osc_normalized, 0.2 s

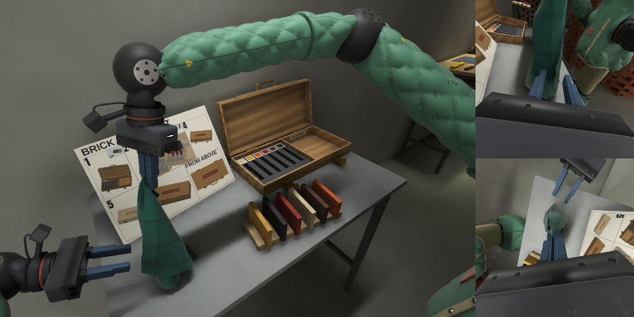R 638 344 283, -10 24 -97, 92 38 0, 2. L 634 442 135, -38 -90 -21, -92 38 0, 34. Camera 242 434 577, 65 -52 -56, -65 -76 -5

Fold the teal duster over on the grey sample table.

[0.001, -0.001, 0.000, 0.000, 0.000, 0.001, 0.99, -0.059, -0.092, -0.085, 0.000, -0.002, 0.047, 0.39]
